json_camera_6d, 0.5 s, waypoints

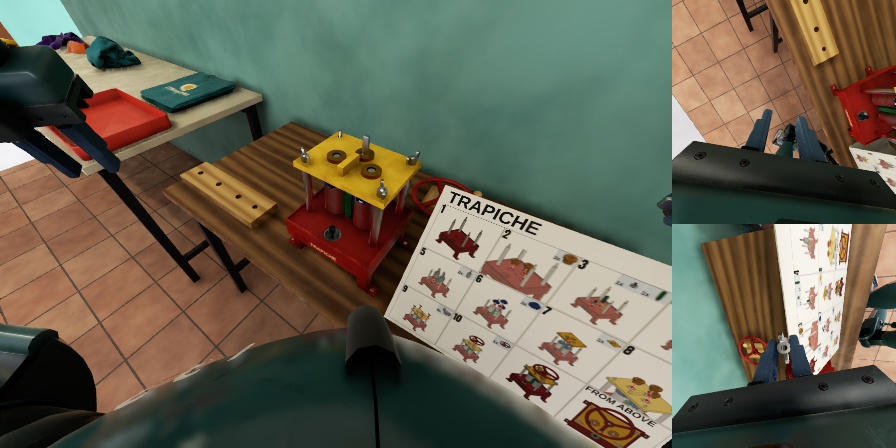R 373 -17 262, 11 49 87, -46 80 -39, 17. L -307 -75 306, -6 45 89, 97 -18 15, 34. Base. Head 6 48. Camera 533, 0 -67 -74
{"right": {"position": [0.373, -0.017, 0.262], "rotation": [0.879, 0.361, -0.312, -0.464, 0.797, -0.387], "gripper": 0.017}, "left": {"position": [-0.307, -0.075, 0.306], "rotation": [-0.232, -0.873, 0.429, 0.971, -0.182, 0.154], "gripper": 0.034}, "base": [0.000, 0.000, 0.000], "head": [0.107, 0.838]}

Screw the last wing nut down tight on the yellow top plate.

{"right": {"position": [0.373, -0.017, 0.263], "rotation": [0.879, 0.360, -0.313, -0.464, 0.797, -0.387], "gripper": 0.000}, "left": {"position": [-0.308, -0.075, 0.307], "rotation": [-0.232, -0.873, 0.430, 0.971, -0.183, 0.154], "gripper": 0.034}, "base": [0.047, 0.081, -0.002], "head": [0.110, 0.838]}
